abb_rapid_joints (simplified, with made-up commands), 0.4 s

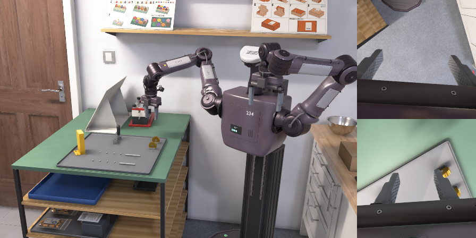R joints 38 146 -53 114 -73 36 69, 168 -580 136, -3 -2 -100, -14 99 -1, 57. L joints 8 147 28 111 81 114 -64, 259 164 384, 0 0 -100, 0 100 0, 110. Torso joints 630. Base. Camera 1474 808 779, -70 -63 -33, -67 74 2
T_ROB_R: MoveAbsJ [37.8,145.8,-53.4,113.8,-72.8,35.6,69.3], v10, fine, tool0;
T_ROB_R: g_MoveTo 56.7;
T_ROB_L: MoveAbsJ [8.4,147.0,28.1,110.9,81.3,114.2,-63.6], v10, fine, tool0;
T_ROB_L: g_MoveTo 110.0;
Set_torso [629.5];
Set_base [0.0,0.0,0.0];

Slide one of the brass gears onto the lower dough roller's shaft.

T_ROB_R: MoveAbsJ [40.9,141.0,-51.7,125.8,-70.2,28.8,63.2], v300, fine, tool0;
T_ROB_L: MoveAbsJ [8.4,147.1,28.0,111.1,81.9,114.1,-63.1], v10, fine, tool0;
Set_torso [630.7];
